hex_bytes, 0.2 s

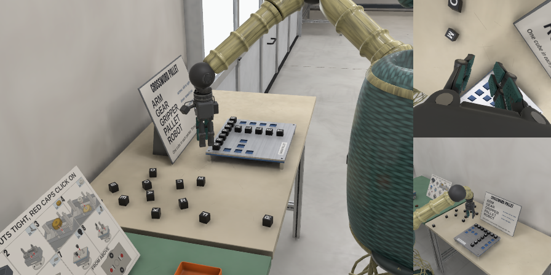R -35 710 1465, 0 100 0, -18 0 98, 42. Base. Camera 833, -2 43 90, 100 4 0

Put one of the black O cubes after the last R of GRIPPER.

AA072180480D7FE7079FA800800800
